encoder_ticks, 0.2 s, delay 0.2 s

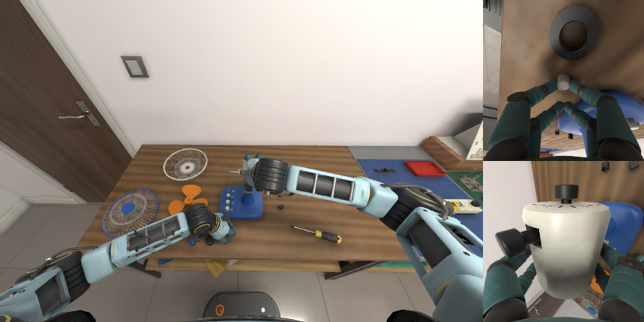R joints 61 33 -76 121 -151 85 79, 498 -36 235, 65 14 -75, -76 1 -65, 81, tips 19 -46 131, 19 52 131, -19 51 132, -19 -46 132. L joints 24 38 -65 112 36 -66 -87, 372 52 23, 19 -33 -93, 87 49 0, 13, tips 18 14 131, 19 -15 131, -19 -5 131, -19 7 131. Torso joints 782. Base. Head 0 47. Camera 134 0 681, 68 0 -73, 0 -100 0
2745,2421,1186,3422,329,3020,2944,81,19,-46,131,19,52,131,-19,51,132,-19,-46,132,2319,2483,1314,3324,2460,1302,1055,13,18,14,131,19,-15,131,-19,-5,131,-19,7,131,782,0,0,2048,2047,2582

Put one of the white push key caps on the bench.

2746,2422,1188,3427,330,3024,2945,66,19,-7,124,17,-10,112,-21,-14,112,-21,13,112,2322,2489,1318,3344,2464,1289,1061,30,19,25,131,19,-26,131,-19,-21,131,-19,22,131,782,0,0,2048,2047,2582
